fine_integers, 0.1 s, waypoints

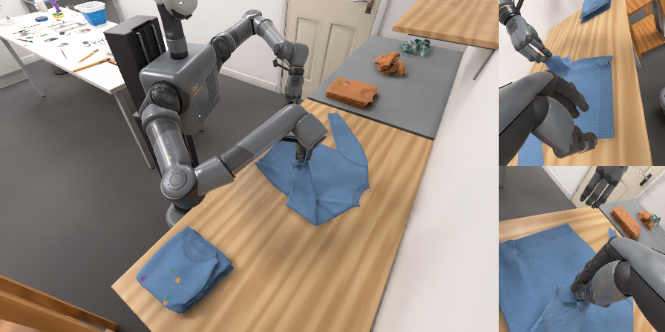R 523 -115 131, -1 0 -100, -5 100 0, 0, tips 13 43 123, 23 45 123, 6 54 126, -13 48 121. L 425 160 132, 0 0 -100, -20 98 0, 34, tips 17 -22 123, 26 -72 124, 6 -72 124, -15 -72 121. Camera 561 -737 733, -23 64 -73, 95 31 -3
52330,-11542,13143,763,-31355,55,0,1325,4258,12346,2330,4497,12300,560,5447,12609,-1264,4789,12077,42534,16038,13233,3194,-31207,-31,3364,1703,-2192,12333,2582,-7204,12434,560,-7209,12419,-1481,-7180,12091

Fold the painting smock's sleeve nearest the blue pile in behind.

50489,-7144,9617,1720,-31317,58,0,2319,8017,10251,2180,2593,11309,560,3879,11857,-1219,4807,12044,42509,15986,13240,3196,-31207,-24,3354,1703,-2204,12333,2540,-7192,12431,560,-7228,12425,-1454,-7099,12088
